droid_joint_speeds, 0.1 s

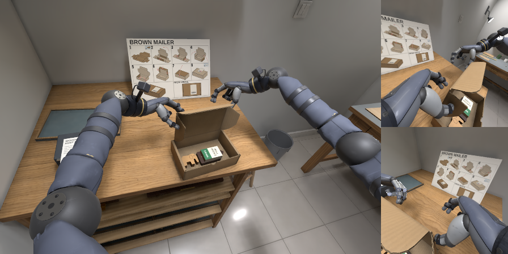R joints 79 22 -60 43 96 -61 4, 746 -119 994, -15 54 -83, 95 30 2, 62, tips 14 8 124, 24 86 125, 6 85 125, -10 40 66, -21 39 60. L joints 80 23 -77 41 135 -63 -11, 689 67 993, -39 -69 -61, -86 51 -2, 46, tips 15 -15 124, 24 -76 125, 6 -76 125, -10 -40 66, -22 -39 60. Torso joints 656. Base. Camera 229 212 1437, 66 -28 -70, -29 -95 11

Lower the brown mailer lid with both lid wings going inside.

[0.00, 0.01, -0.01, 0.03, -0.01, 0.00, 0.02, 0.37, 0.000, 0.000, 0.000, 0.000, 0.000, 0.000, 0.000, 0.000, 0.000, 0.000, 0.000, 0.000, 0.000, 0.000, 0.000, -0.01, 0.18, -0.07, 0.43, -0.12, 0.39, 0.27, 0.58, 0.000, 0.000, 0.000, 0.000, 0.010, 0.000, 0.000, 0.020, 0.000, 0.000, 0.000, 0.000, 0.000, 0.000, 0.000, 0.000, 0.000, 0.000, 0.00]
